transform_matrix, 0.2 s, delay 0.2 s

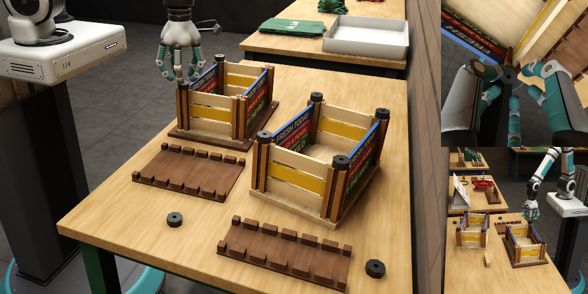R 389 136 187, 0 0 -100, -32 -95 0, 46, tips 0 -31 146, 30 -10 146, 18 25 147, -18 25 146, -30 -9 146. Base. Camera 866 -762 558, -32 80 -51, 93 38 0
matrix: 0.948 -0.317 0.000 0.389 -0.317 -0.948 -0.002 0.136 0.000 0.002 -1.000 0.187; gripper: 0.046; thumb: 0.000 -0.031 0.146; index: 0.030 -0.010 0.146; middle: 0.018 0.025 0.147; ring: -0.018 0.025 0.146; little: -0.030 -0.009 0.146
base: 0.000 0.000 0.000

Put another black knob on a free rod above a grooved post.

matrix: 0.994 -0.111 -0.001 0.424 -0.111 -0.994 -0.004 0.056 0.000 0.004 -1.000 0.197; ring: -0.019 0.025 0.146; little: -0.030 -0.010 0.146
